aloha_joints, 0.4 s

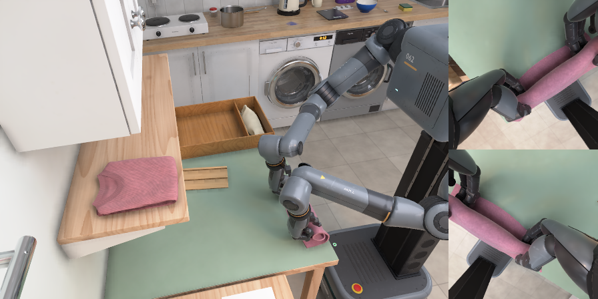R joints 41 15 -49 79 54 -101 55, 465 -4 860, -79 2 -61, 61 1 -79, 13, tips 17 31 124, 25 61 125, 6 61 125, -13 41 62. L joints 26 26 -31 89 47 -109 41, 459 160 860, -80 -5 -60, -60 -1 80, 14, tips 17 -32 124, 25 -63 124, 6 -62 124, -13 -41 62. Torso joints 738. Base. Camera 803 715 1699, -10 -76 -64, -98 17 -5
[0.448, 0.446, -0.547, 1.560, 0.814, -1.905, 0.707, 0.15, 0.017, -0.032, 0.124, 0.025, -0.063, 0.124, 0.006, -0.062, 0.124, -0.013, -0.041, 0.062, 0.711, 0.269, -0.859, 1.371, 0.945, -1.764, 0.968, 0.14, 0.017, 0.031, 0.124, 0.025, 0.061, 0.125, 0.006, 0.061, 0.125, -0.013, 0.041, 0.062, 0.738, 0.000, 0.000, 0.000]

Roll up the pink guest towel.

[0.377, 0.501, -0.570, 1.707, 0.728, -1.795, 0.740, 0.28, 0.017, -0.024, 0.124, 0.025, -0.068, 0.125, 0.006, -0.067, 0.125, -0.014, -0.041, 0.066, 0.652, 0.328, -0.889, 1.528, 0.819, -1.691, 1.028, 0.25, 0.017, 0.026, 0.124, 0.025, 0.068, 0.125, 0.006, 0.068, 0.124, -0.014, 0.041, 0.066, 0.738, 0.000, 0.000, 0.000]
